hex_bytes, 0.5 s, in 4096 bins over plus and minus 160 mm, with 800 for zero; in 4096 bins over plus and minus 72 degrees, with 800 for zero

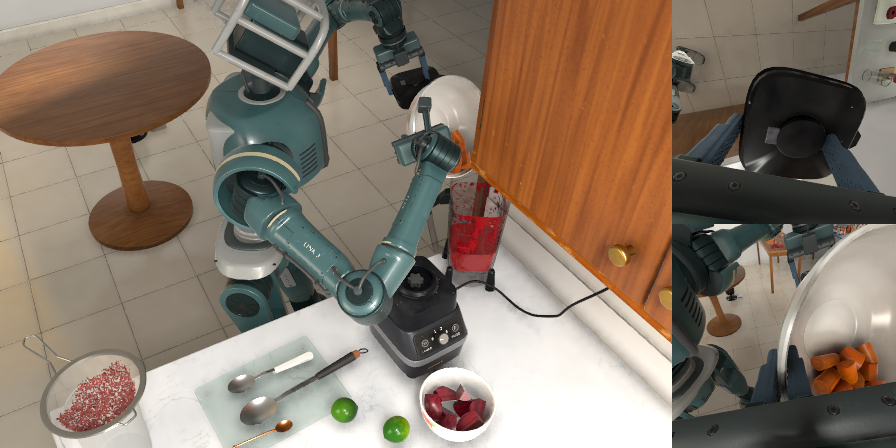R 138 801 1166, -17 44 88, 93 -21 29, 8. L 163 856 1499, 31 95 4, 94 -31 16, 90. Base. Camera 1165, -2 67 74, 100 3 0

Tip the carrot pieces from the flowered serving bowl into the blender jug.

80386172B7F38ED85FFFF8008008008008008005D3800800800
